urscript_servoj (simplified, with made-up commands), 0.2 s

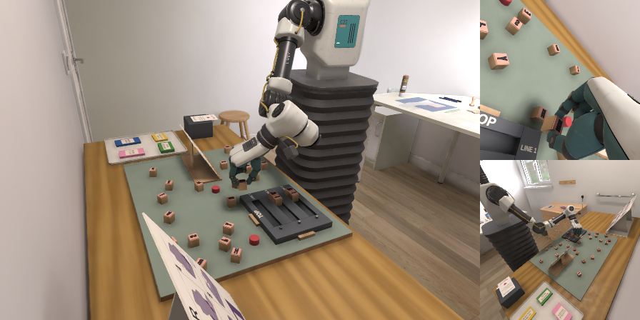R joints 23 20 75 -21 -108 75, 407 -484 95, -26 2 -97, -7 -100 0, 9, tips 15 30 124, 16 63 125, 7 45 63, -10 42 57, -22 42 51. Torso joints 436. Base. Camera 1138 -700 534, -86 25 -44, 27 96 2
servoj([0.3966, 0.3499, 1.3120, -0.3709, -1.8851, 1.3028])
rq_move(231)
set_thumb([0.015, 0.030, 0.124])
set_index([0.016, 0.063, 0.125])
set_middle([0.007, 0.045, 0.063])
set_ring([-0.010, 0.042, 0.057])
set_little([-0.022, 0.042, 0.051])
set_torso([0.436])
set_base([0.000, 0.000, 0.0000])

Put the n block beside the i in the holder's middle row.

servoj([0.4299, 0.2367, 1.2947, -0.4858, -1.8405, 1.2336])
rq_move(255)
set_thumb([0.017, 0.042, 0.121])
set_index([0.017, 0.051, 0.121])
set_middle([0.007, 0.044, 0.063])
set_ring([-0.010, 0.043, 0.056])
set_little([-0.021, 0.041, 0.052])
set_base([0.000, 0.000, 0.0001])
